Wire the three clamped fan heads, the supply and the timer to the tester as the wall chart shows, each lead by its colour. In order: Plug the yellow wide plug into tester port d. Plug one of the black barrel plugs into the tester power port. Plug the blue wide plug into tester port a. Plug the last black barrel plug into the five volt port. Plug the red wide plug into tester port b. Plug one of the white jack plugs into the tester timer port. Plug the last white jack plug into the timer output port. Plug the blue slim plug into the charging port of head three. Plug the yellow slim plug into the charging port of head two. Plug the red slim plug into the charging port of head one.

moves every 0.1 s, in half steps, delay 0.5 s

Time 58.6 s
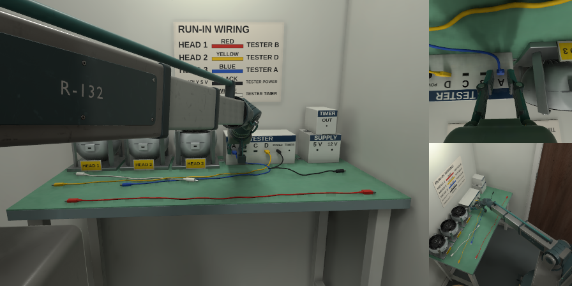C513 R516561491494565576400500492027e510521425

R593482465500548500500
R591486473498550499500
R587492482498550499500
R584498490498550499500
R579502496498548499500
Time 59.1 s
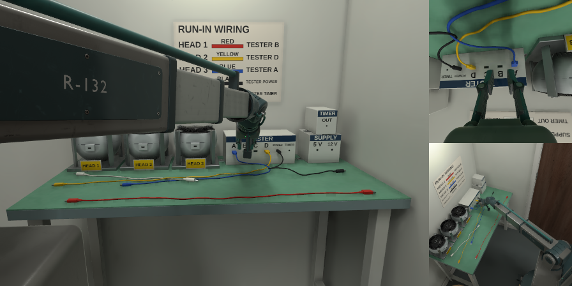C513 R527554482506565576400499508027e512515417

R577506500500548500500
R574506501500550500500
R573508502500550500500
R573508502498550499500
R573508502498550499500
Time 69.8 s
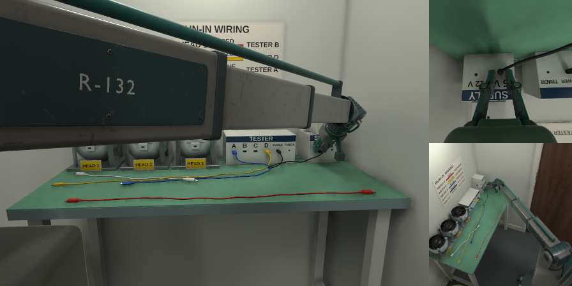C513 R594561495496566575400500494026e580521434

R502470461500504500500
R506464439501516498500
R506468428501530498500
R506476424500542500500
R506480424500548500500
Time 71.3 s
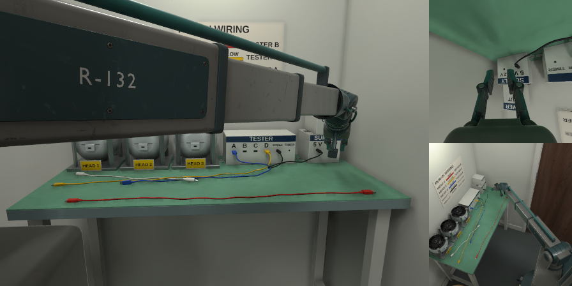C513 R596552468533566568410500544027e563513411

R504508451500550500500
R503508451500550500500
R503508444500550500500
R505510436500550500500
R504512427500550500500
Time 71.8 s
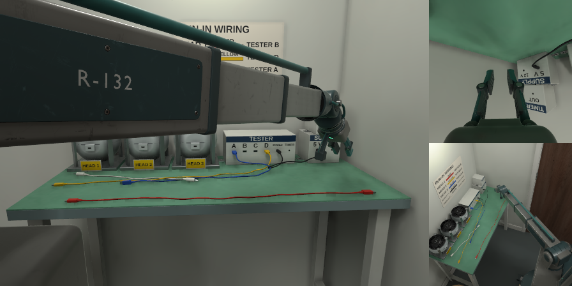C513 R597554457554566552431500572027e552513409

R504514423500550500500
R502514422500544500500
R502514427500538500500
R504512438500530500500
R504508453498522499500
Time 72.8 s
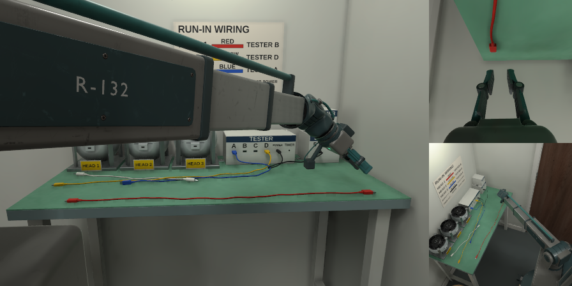C513 R599558431574566510487499599027e542517406

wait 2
R505520502499504502500
R510542502499506502500
R512560503499508502500
R511566500
R506556501500504500500
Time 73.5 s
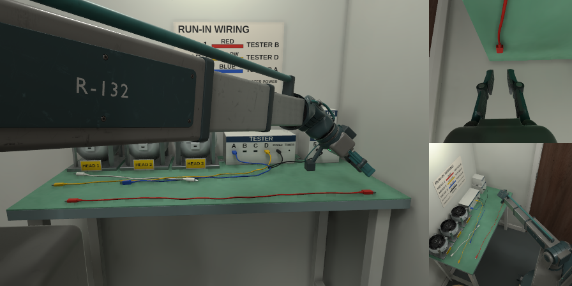C513 R599559429575566507491500600027e541518405

R503544499
R500526500
hold
hold
hold
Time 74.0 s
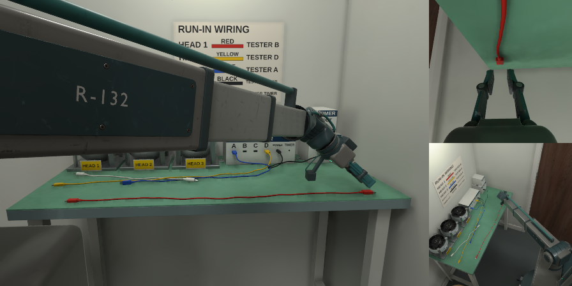C513 R601568429574567503495500600027e543525407

R500500500500500500473
hold
hold
hold
hold
hold
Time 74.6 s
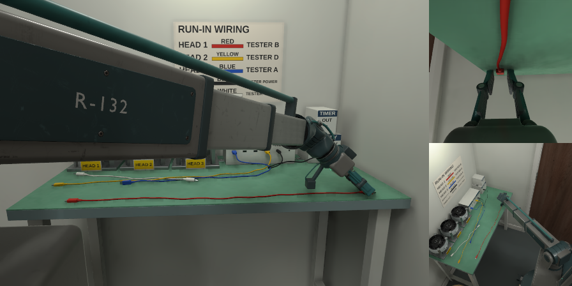C513 R601573429575567503496500600027e544530408

hold
hold
R496476505500498500500
R485456513500492500500
R457446533500480500500
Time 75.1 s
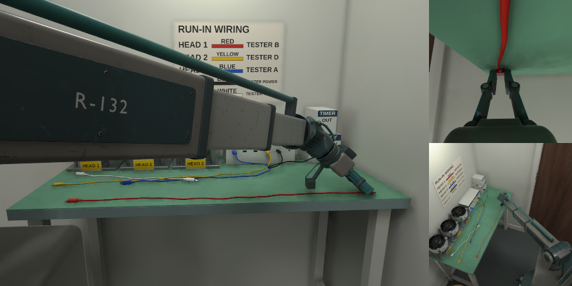C513 R601573429575567503496500600015e544530408

R428454553500466500500
R407464570500456500500
R402466572500452500500
R401470569500450500500
R404470562500448500500
R404472558502448501500
R409472551503448499500
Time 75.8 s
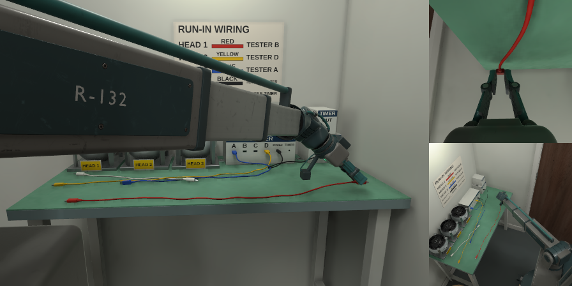C513 R595566433574567510487500599015e539524408

R410472549503448499500
R409474547501448498500
R409474547500450500500
R410474545500450500500
R409474547500450500500
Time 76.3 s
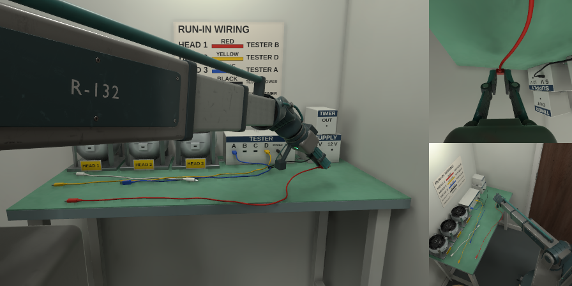C513 R575559447566567534453501588015e525518407

R409474547502448501500
R409474547502448501500
R411476546502448501500
R416486550500448500500
R423502555500448500500
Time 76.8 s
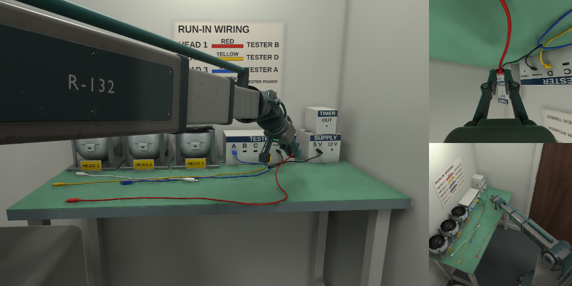C513 R556554457550566556425501566015e516513404

R435524565500448500500
R448544571500450500500
R464560574500454500500
R479566570500460500500
R490560557502470501500
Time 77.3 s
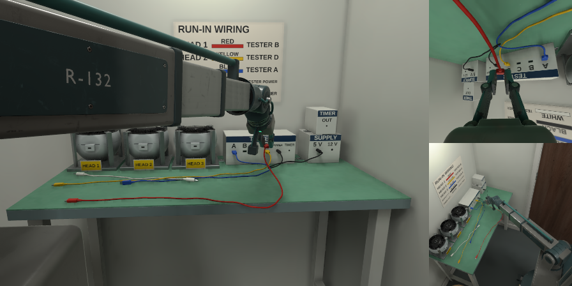C513 R538549467527566570406501535015e511509405

R495546540499480502500
R496528523499488502500
hold
R499504502500498500500
hold
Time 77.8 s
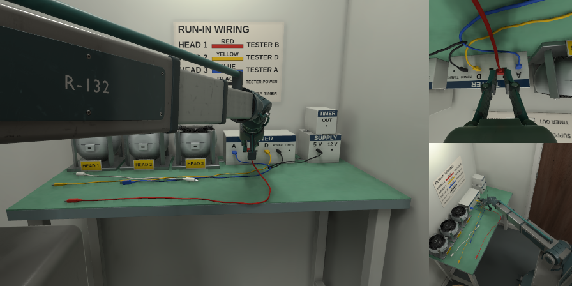C513 R527557481502566575400501502015e515516416

hold
hold
hold
R501496503
R500490504502498501500
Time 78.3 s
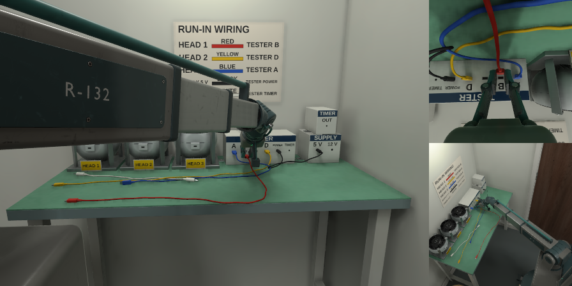C513 R527563486495566575400500492015e518522421

R500486509
R500488511
R500492515
R499496517
R498498519
R500498520
R499498522
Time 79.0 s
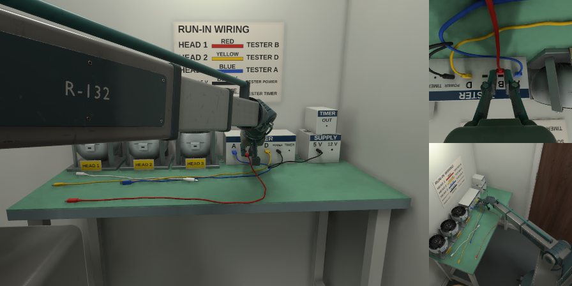C513 R527562487494565576400500492015e519521422

R499500522
R498500523
R499500526
R499500526
hold
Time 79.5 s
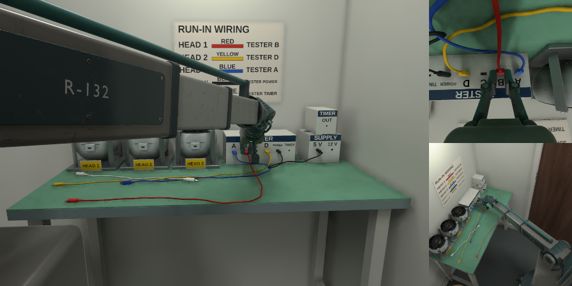C513 R526561490494565575400500492015e519520425

hold
R500500511
R500500504
R500500500
R500500496
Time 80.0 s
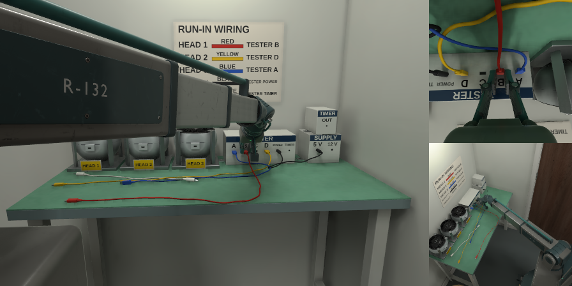C513 R526561492494566574400500492015e519520428

R500500496
hold
hold
R500500496500500500512
hold
hold
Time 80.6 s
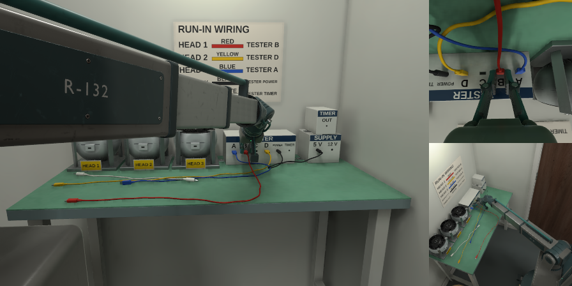C513 R526561492494565575400500492015e519520427

hold
hold
hold
hold
hold
R501484483
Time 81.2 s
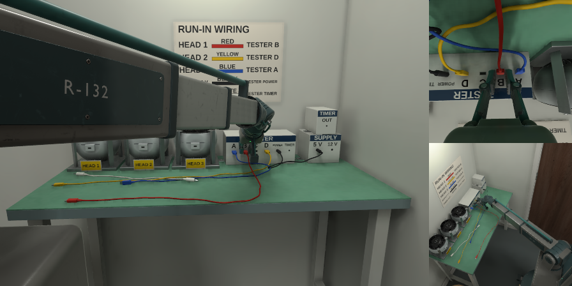C513 R526561492494565576400500492025e519520426

R499470464500504500500
R488464449500516500500
R475468445498530499500
R462476448498542499500
R457480450498548499500
R455482453500550500500
R456484456500550500500
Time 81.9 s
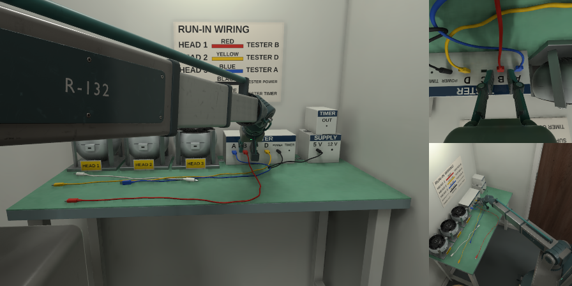C513 R526558488495565576400500493027e518519424

R457488463500550500500
R458492468499550502500
R457496474499550502500
R460500477499550502500
R459502484500550500500
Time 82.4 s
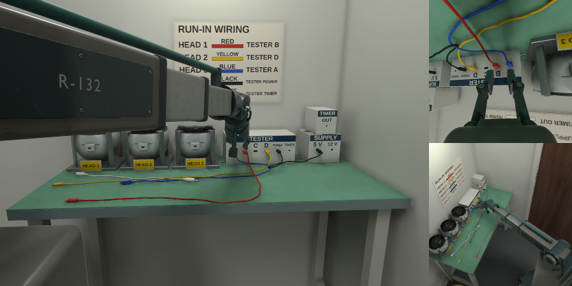C513 R519553477517566573403500523027e501513414

R460504486498550499500
R459506488498550499500
R459506488499550502500
R460508486499550502500
R459508488499550502500
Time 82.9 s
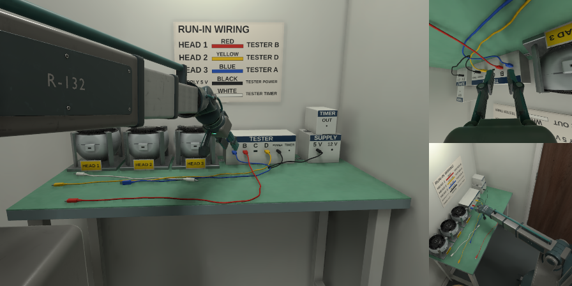C513 R510552471541567562416500555027e482512412

R457508487500550500500
R457506487500550500500
R456506487499550502500
R456508485499550502500
R454510481499550502500
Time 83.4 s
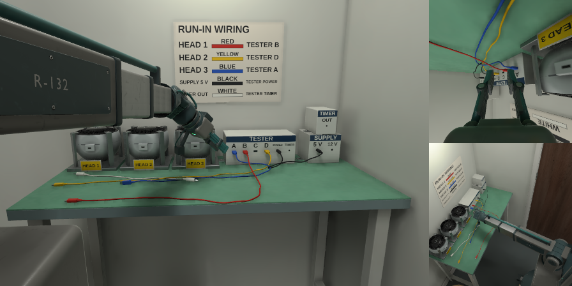C513 R501553469559567544440500580027e465512418

R447510476499548502500
R441512471499548502500
R437512465499548502500
R438514463499544502500
R441514465499538502500
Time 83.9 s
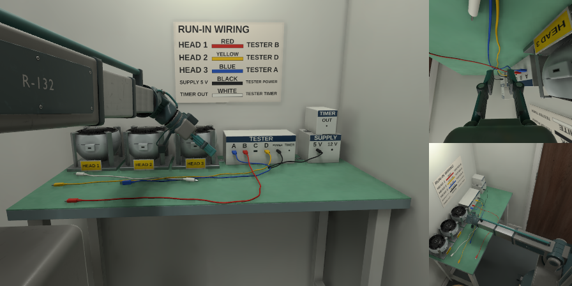C513 R493555466570568521472500596027e452513428

R452512470499530502500
R464508477500522500500
R480504486
hold
hold
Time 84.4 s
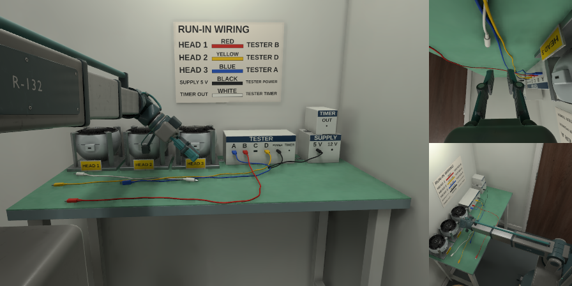C513 R480557459572569497505500600027e440515436

hold
hold
hold
hold
R505514498499500502493
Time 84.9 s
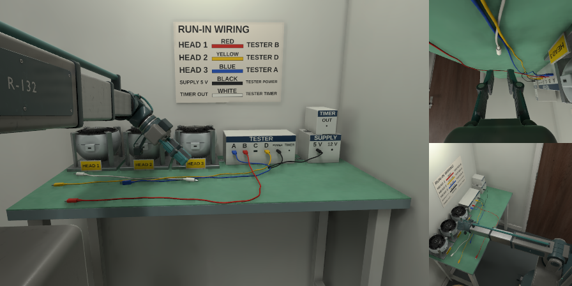C513 R475559456571569488517500598027e435516438

R511530496
R513546495
R511552496
R505550498500498500500
R501546498
R500536500
R500526500
R500516500
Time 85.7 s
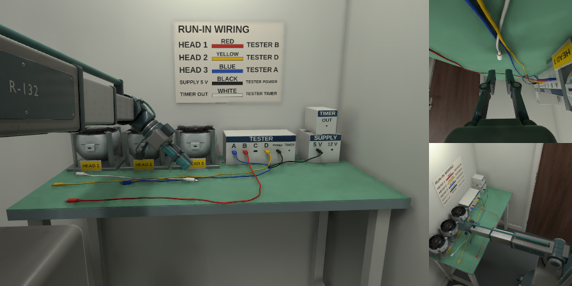C513 R476564455571569487517500598020e436520438

hold
hold
R500502500499500502480
hold
hold
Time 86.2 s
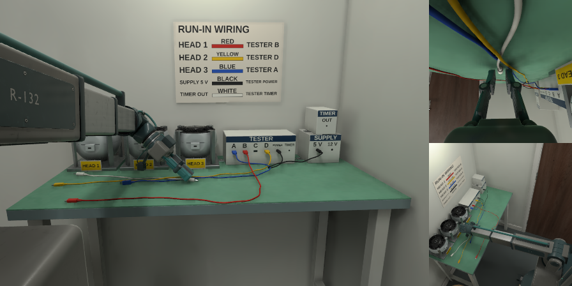C513 R477572455571569488517500599020e437527437

hold
hold
hold
hold
hold
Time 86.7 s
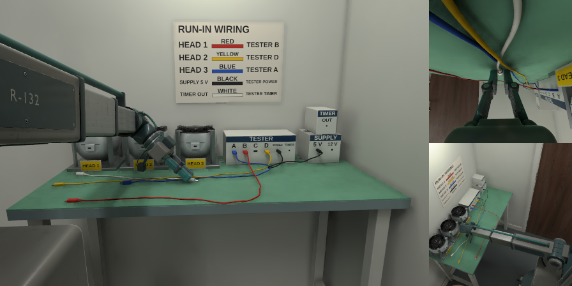C513 R477572455571569488516500599011e437528437

R504480495500496500500
R515458491500490500500
R540440479500476500500
R568442465500466500500
R592456452501456498500
R606474445501452498500
R611486445501450498500
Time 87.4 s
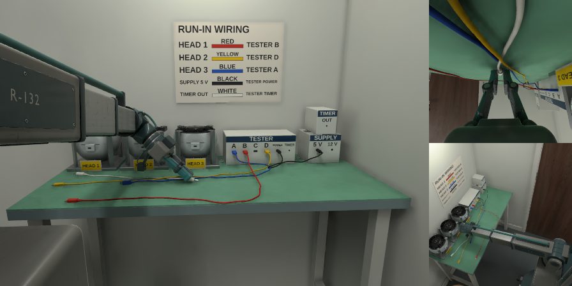C513 R477571455571570489515500599011e437528437

R612494447501450498500
R615496455501452498500
R615496464501452498500
R616496480501452498500
R617496494500450500500
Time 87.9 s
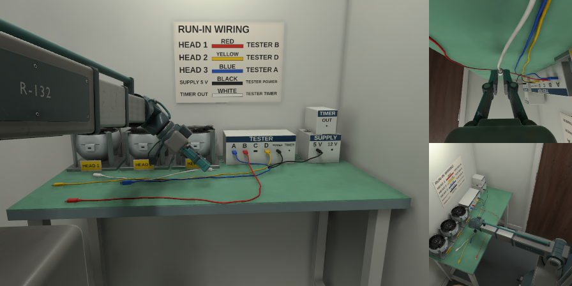C513 R493562447571570507489500599011e448518420

R620498510500450500500
R622498522501450498500
R622498531503452499500
R622496535503452499500
R622496535503452499500
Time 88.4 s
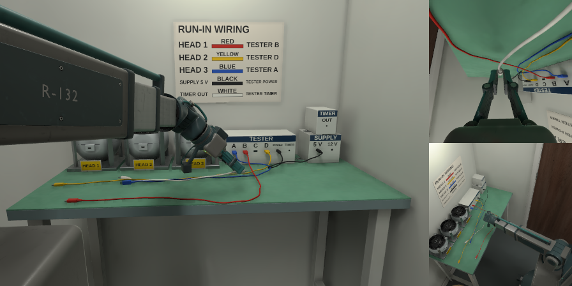C513 R516561439565569532456501590011e471517398

R621498537501450498500
R616500539501450498500
R607500546500450500500
R590500554500450500500
R572502563501450498500
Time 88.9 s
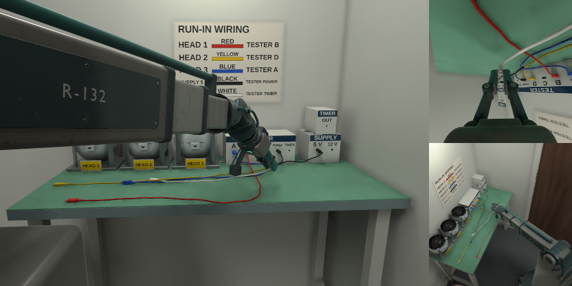C513 R541560444550569552428500569011e499517392

R550504575503450499500
R531506586503450499500
R514506601500450500500
R504508612500452500500
R498508611500460500500
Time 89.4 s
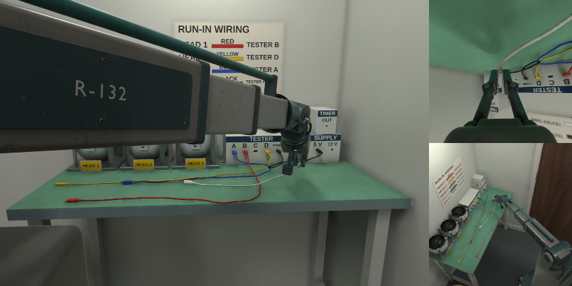C513 R563561453529569566408500540011e530518395

R498508602502468501500
R497506580502478501500
R498504558500486500500
R498502534500492500500
hold
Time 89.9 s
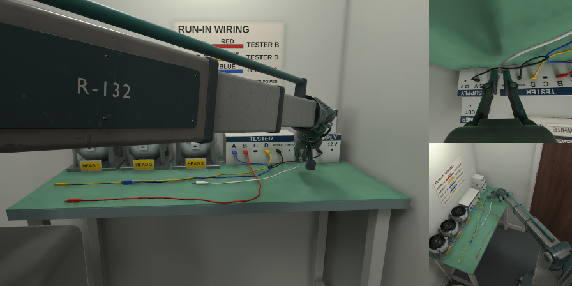C513 R569562473505568573400500507011e549519409

hold
hold
hold
hold
hold
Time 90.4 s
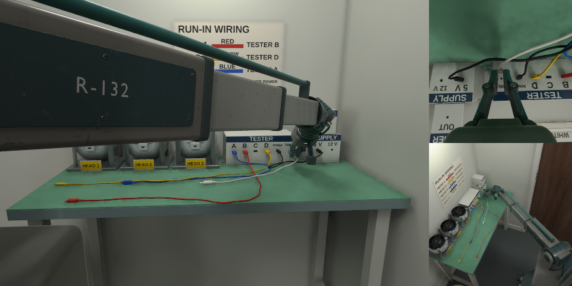C513 R568563487495568573400500493011e556521425

R498496504
R498490505
R496486509
R498488510
R498492514
R499496517
R500498520
R500500520
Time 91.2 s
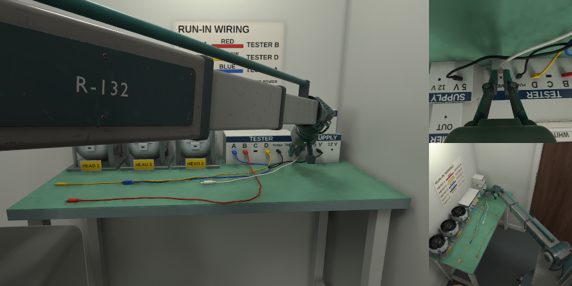C513 R568562487495568573400500493011e556520426

R500500520
R500500520
R499500522
R500500524
R500500524
